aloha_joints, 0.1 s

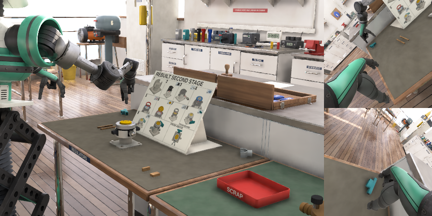R joints 58 31 -33 58 61 -64 -30, 669 -267 83, -2 -1 -100, 83 56 -3, 57, tips 15 -4 124, 15 92 127, 6 43 74, -10 40 65, -21 39 59. L joints 103 41 -111 128 46 -51 61, 402 -2 136, 1 1 -100, -73 69 0, 92, tips 15 7 124, 24 -101 125, 6 -100 125, -10 -40 66, -21 -39 60. Torso joints 219. Base. Camera -1304 -1129 545, 92 31 -23, 32 -95 1
[1.792, 0.708, -1.945, 2.230, 0.810, -0.889, 1.066, 0.96, 0.015, 0.007, 0.124, 0.024, -0.101, 0.125, 0.006, -0.100, 0.125, -0.010, -0.040, 0.066, -0.021, -0.039, 0.060, 1.011, 0.536, -0.574, 1.015, 1.061, -1.110, -0.518, 0.59, 0.015, -0.004, 0.124, 0.015, 0.092, 0.127, 0.006, 0.043, 0.074, -0.010, 0.040, 0.065, -0.021, 0.039, 0.059, 0.219, 0.000, 0.000, 0.000]

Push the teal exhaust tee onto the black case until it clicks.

[1.792, 0.707, -1.944, 2.232, 0.809, -0.891, 1.069, 0.97, 0.015, 0.007, 0.124, 0.024, -0.101, 0.125, 0.007, -0.100, 0.125, -0.010, -0.040, 0.066, -0.021, -0.039, 0.060, 1.076, 0.456, -0.586, 0.837, 1.063, -1.057, -0.622, 0.58, 0.015, -0.004, 0.124, 0.015, 0.094, 0.126, 0.006, 0.043, 0.074, -0.010, 0.040, 0.066, -0.021, 0.039, 0.060, 0.219, 0.000, 0.000, 0.000]
